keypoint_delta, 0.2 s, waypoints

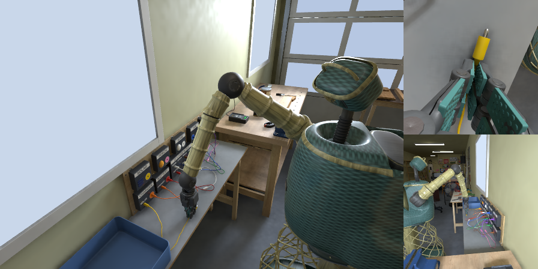R -77 924 832, 3 100 4, 88 -1 -47, 5. Base. Camera 942, -1 48 88, 100 2 0

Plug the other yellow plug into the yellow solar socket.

R499491500505500498497500502
